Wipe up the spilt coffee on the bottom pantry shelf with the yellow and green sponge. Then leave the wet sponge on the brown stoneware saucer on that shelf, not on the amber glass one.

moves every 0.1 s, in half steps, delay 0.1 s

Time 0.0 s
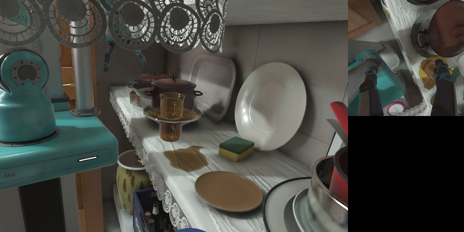C518 R461522442516597519598483505106t500437622i510562623m490562623e411447384

hold
R500500492502502500500
R502498481504506499500
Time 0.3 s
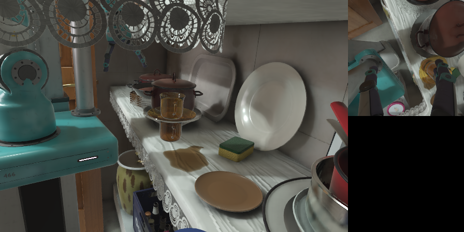C518 R461522442516597519598483505106t500437622i510562623m490562623e411447384

R504496462506512501500
R506494443510520500500
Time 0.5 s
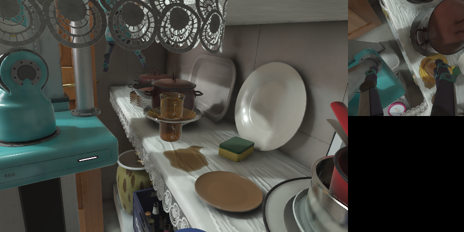C518 R461522439517596520598482502106t500437622i510562623m490562623e410447382

R509492424514526499500
R514490411518530500500
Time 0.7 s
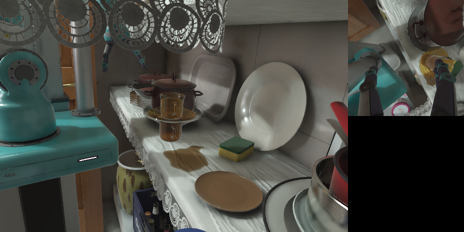C518 R462521433519595523598482493106t500437622i510562623m490562623e406447379

R519490405518532500500
R524490406518534500500
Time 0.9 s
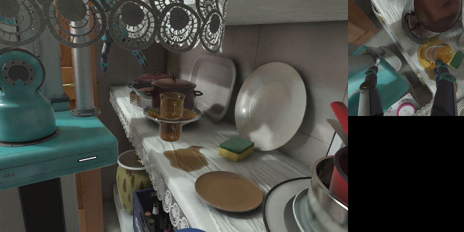C518 R464520423521594528597483481106t500437622i510562623m490562623e399448376

R526490408516534500500
R530490409516534500500
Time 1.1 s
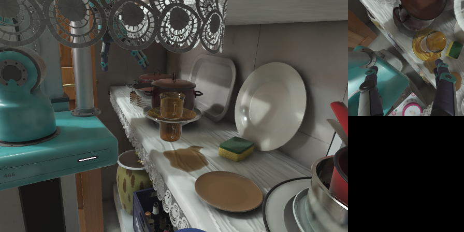C518 R466519414525591532594485469106t500437622i510562623m490562623e392450377

R534488408516534498500
R537488410518532498500
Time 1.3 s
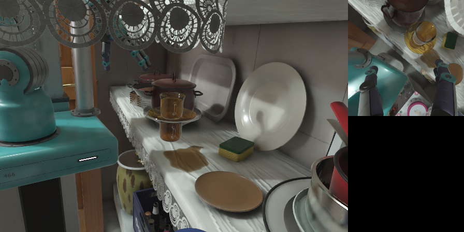C518 R470518405529589534589488457106t500437622i510562623m490562623e390450383

R537488411518532498500
R540488413518534500500
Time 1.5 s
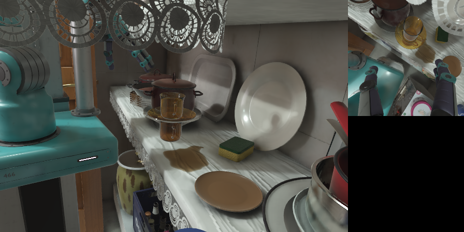C518 R473516395534587537584490446106t500437622i510562623m490562623e391450388

R539488417516532500500
R536490426515528501500
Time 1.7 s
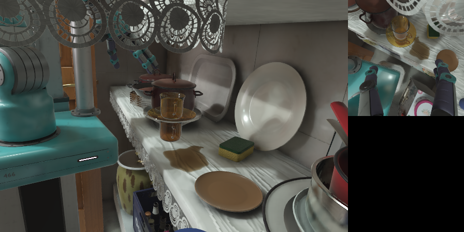C518 R477515387538584539577495436106t500437622i510562623m490562623e397449390

R530492442512522499500
R520494461508516498500
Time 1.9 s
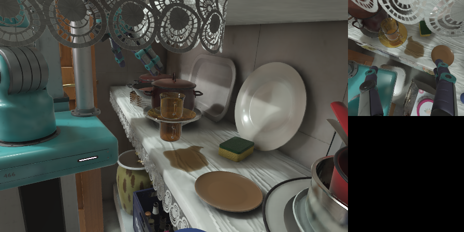C518 R481514379542582539570498429106t500437622i510562623m490562623e402448390

R512496479504510499500
R504498491
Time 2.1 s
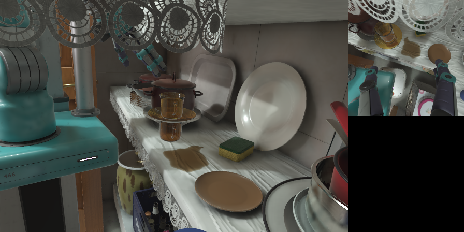C518 R483514376544581539567500426106t500437622i510562623m490562623e406447388

hold
hold
